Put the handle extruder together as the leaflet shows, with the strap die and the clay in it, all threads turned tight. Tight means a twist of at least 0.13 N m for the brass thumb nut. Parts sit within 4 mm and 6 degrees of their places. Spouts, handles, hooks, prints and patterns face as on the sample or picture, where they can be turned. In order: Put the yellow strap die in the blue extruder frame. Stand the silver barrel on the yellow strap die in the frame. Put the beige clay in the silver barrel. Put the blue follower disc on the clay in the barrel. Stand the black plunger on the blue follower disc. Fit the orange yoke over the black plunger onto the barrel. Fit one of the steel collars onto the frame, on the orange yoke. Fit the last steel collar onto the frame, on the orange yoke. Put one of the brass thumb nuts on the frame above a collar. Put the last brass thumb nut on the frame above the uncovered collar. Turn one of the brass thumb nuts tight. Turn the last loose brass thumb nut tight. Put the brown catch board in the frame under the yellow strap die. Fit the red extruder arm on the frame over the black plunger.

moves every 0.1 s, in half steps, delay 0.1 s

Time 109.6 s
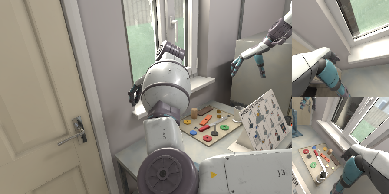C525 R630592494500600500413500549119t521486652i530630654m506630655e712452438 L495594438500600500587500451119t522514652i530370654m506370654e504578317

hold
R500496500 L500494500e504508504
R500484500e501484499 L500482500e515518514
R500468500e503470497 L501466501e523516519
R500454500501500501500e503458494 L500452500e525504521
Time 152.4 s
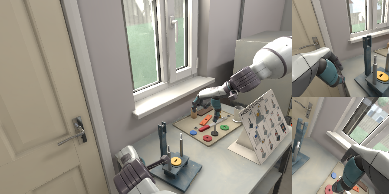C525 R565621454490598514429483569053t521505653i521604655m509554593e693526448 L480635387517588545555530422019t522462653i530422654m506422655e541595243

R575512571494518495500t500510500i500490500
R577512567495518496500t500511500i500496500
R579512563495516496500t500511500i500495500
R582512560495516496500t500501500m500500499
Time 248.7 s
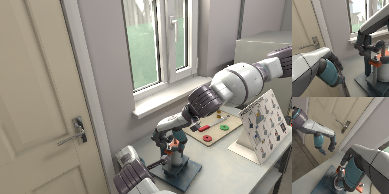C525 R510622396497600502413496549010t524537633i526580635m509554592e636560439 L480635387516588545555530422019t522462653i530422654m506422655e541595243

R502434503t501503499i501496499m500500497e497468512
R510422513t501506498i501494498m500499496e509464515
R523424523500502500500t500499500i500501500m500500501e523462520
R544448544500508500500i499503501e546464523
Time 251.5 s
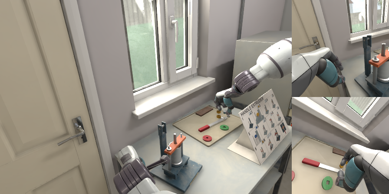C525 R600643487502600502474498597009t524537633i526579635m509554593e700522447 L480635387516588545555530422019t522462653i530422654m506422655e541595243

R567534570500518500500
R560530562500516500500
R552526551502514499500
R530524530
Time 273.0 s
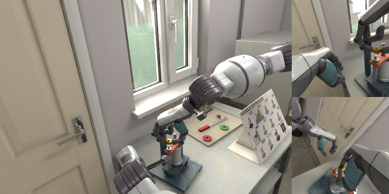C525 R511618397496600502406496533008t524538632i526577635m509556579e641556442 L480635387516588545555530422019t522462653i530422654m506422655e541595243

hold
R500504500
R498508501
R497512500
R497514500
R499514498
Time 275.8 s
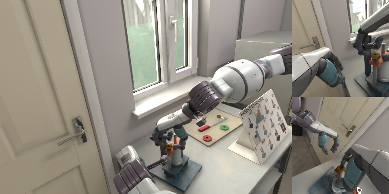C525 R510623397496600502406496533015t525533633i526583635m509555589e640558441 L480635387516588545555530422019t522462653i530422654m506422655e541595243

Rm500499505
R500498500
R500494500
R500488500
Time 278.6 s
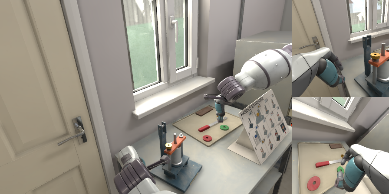C525 R585639468502600504531496595015t525533633i526583635m509554593e682541448 L480635387516588545555530422019t522462653i530422654m506422655e541595243

R544534593502544499500
R542534594502544499500e484514499
R541534592502544499500e479516499
R539532586502542499500
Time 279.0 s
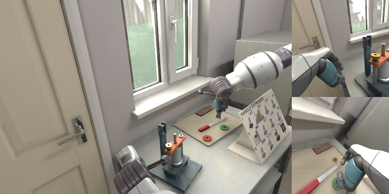C525 R596647491504600503564495577015t525533633i526583635m509554593e679545447 L480635387516588545555530422019t522462653i530422654m506422655e541595243

R534528577503538500500
R526526556503526500500
R515522529502512499500
R505516509502504499500
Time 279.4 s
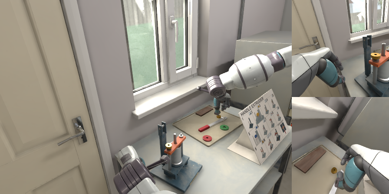C525 R601653501505600502576495565015t525533633i526583635m509554593e675549446 L480635387516588545555530422019t522462653i530422654m506422655e541595243

R500510500
R500504500
hold
hold
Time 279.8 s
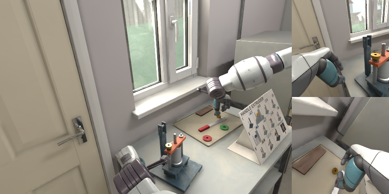C525 R601654501505600503576495565015t525533633i526583635m509554593e674550446 L480635387516588545555530422019t522462653i530422654m506422655e541595243

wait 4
R497504502
R495512504
R492522506
R492532509
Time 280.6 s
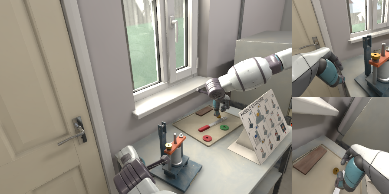C525 R600657502505600503576495565015t525533633i526583635m509554593e673552446 L480635387516588545555530422019t522462653i530422654m506422655e541595243

R494538505
R498536501
R500526500501500502500
R500516500
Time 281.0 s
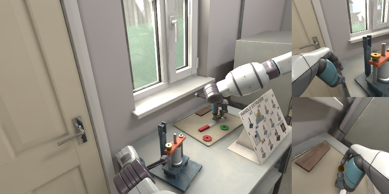C525 R599663502504600503576495565015t524534633i526583635m509554593e670556444 L480635387516588545555530422019t522462653i530422654m506422655e541595243

R501510502t500501500i500498500
Rt500504500i500495500
hold
Ri501496501
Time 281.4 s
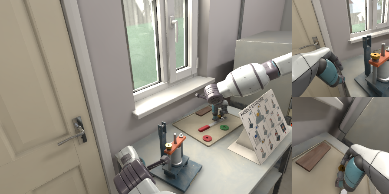C525 R599663503504600503576495565010t524536632i526579635m509554593e670556444 L480635387516588545555530422019t522462653i530422654m506422655e541595243

Rt500500501i500499501
Rt501500500i500498500m500500499
Rt501503499i501496498m500499496
Rt501506498i501494497
Rm500500496
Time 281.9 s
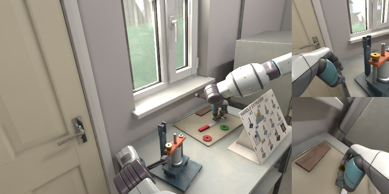C525 R599663503504600503576495565008t524537632i527577634m509554591e670557444 L480635387516588545555530422019t522462653i530422654m506422655e541595243

Rt501507499i501493498m500500496
Rm500500496
Rm500500496
Rm500500496
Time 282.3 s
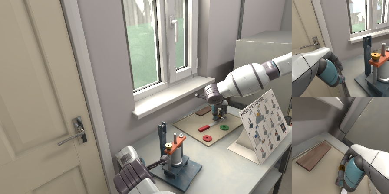C525 R599663503504600503576495565007t524538632i527576634m509554585e670557444 L480635387516588545555530422019t522462653i530422654m506422655e541595243

hold
Rm500500496
R503504500
R503502500
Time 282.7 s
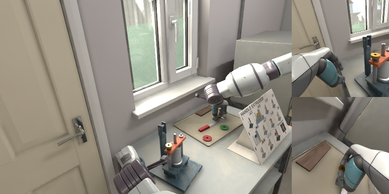C525 R599663503504600503576495565007t524538632i527576634m509554581e670556444 L480635387516588545555530422019t522462653i530422654m506422655e541595243

R500498500t501507498m500502498
R500488500
R498476497
R487460483500490500500e510472510
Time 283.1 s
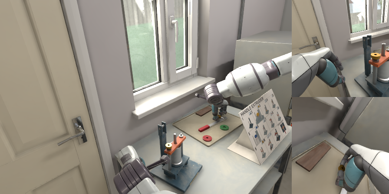C525 R599662503504600503576495565008t524538632i527576635m509556578e671555445 L480635387516588545555530422019t522462653i530422654m506422655e541595243

R470452465500480500500
R453454443500468500500
R441460427499460498500
R436462420499456498500
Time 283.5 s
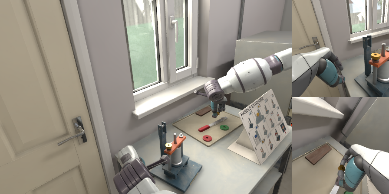C525 R591652493503600504563495578008t524538632i527576635m509556578e673550446 L480635387516588545555530422019t522462653i530422654m506422655e541595243

R434462422498454501500
R436464423498454501500
R437464422498456501500e495488504
R436464420498456501500e492488503
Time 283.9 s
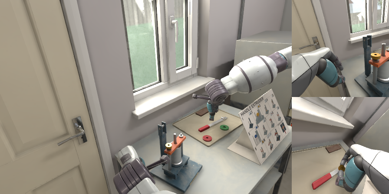C525 R576643474502600505529495595008t524538632i527576635m509556578e674548447 L480635387516588545555530422019t522462653i530422654m506422655e541595243

R434462422498454501500e491494502
R434464422497454500500e488498501
R434464422498456501500e486500501
R434462422498456501500e483500501
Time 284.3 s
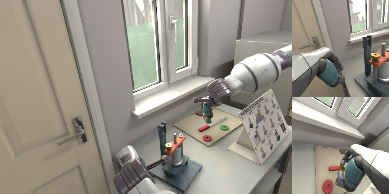C525 R563636459501600505500495600008t524538632i527576635m509556578e671547447 L480635387517588545555530422019t522462653i530422654m506422655e541595243

R436462423498454501500e483500501
R436462423498454501500e480502500
R437464422498456501500e474502500
R434462422498456501500
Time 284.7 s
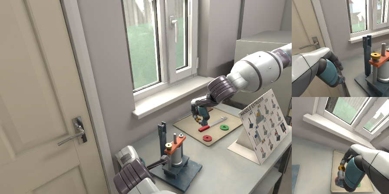C525 R549628443499600504467496594008t524538632i527576635m509556578e666547447 L480635387516588545555530422019t522462653i530422654m506422655e541595243

R434462422500454500500
R436464423498454501500
R439464424498456501500
R443466430498460501500e465498497
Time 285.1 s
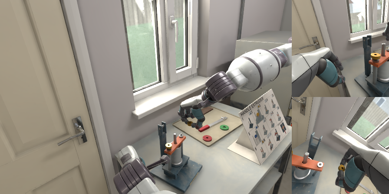C525 R533619424498600504434496575008t524538632i527576635m509556578e659549447 L480635387516588545555530422019t522462653i530422654m506422655e541595243

R452474441498466501500e468498497
R469492466498480501500e480502497
R489512486
R496510498
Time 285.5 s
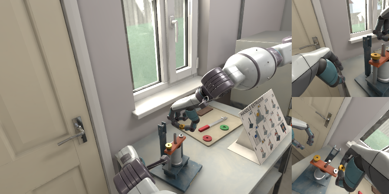C525 R526617415498600503423496563008t524538632i527576635m509556578e653550446 L480635387517588545555530422019t522462653i530422654m506422655e541595243

R500506500498500501500
R500502500
hold
hold
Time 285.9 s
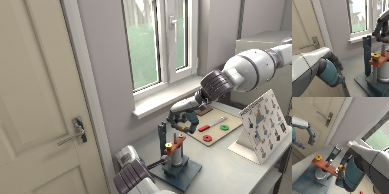C525 R526617415497600503423496563008t524538632i527576635m509556578e653550446 L480635387516588545555530422019t522462653i530422654m506422655e541595243

hold
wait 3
R500504500
R497510500
R497514500
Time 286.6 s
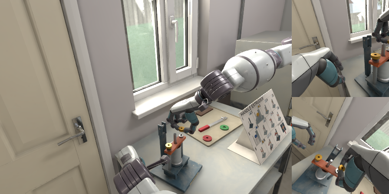C525 R526619415497600503423496563008t524538632i527576635m509556578e653551446 L480635387516588545555530422019t522462653i530422654m506422655e541595243

R497516500
R498516501
R500514500
R500512500
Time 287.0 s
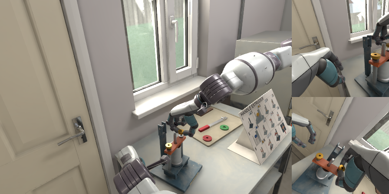C525 R526622415497600503423496563008t524538632i527576635m509556578e653552445 L480635387516588545555530422019t522462653i530422654m506422655e541595243

R500510500
R500506500
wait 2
Rt501503499i501496499
Rt500499500i500499500
Ri500501500
Rt500499500
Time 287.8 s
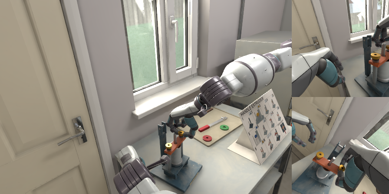C525 R526623415497600503423496563010t524536632i527578635m509556578e653553445 L480635387516588545555530422019t522462653i530422654m506422655e541595243

Rt500499500i500501500
R500502500t500498500i500501500
Rt500496500i499503500
Rt500497500i499503499
Rt500499500m500500501
Ri500502500m500499506
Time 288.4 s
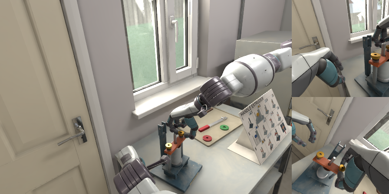C525 R526623415497600503423496563016t524533632i526581634m509556579e653553445 L480635387516588545555530422019t522462653i530422654m506422655e541595243

Rm500500507
Rt500501501m500500507
Rm500500507
Rm500499506
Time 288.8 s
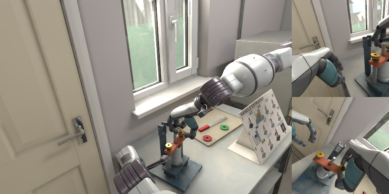C525 R526623415497600503423496563015t524533633i526583635m509555586e653553445 L480635387516588545555530422019t522462653i530422654m506422655e541595243

Rm500499505
R500498500
R500496500
R500490500
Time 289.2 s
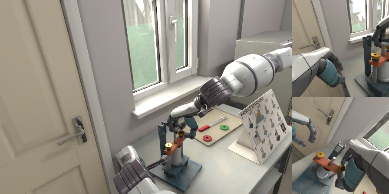C525 R526623415497600503423496563014t524534633i526583635m509554592e653553445 L480635387516588545555530422019t522462653i530422654m506422655e541595243

R500484500
R500472500
R500460500
R500458500
